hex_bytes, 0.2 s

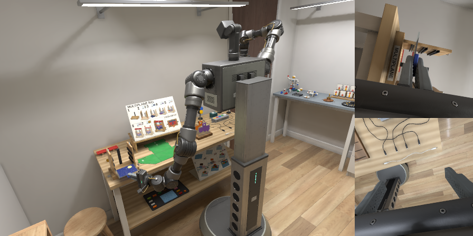R 561 307 1792, 0 100 0, 88 0 47, 110. L -363 782 1029, -90 0 43, 0 -100 0, 6. Base. Camera 840, -3 37 93, 100 8 0

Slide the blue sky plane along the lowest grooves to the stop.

8008008008008008000007E17FD83C800800800FFF800800800
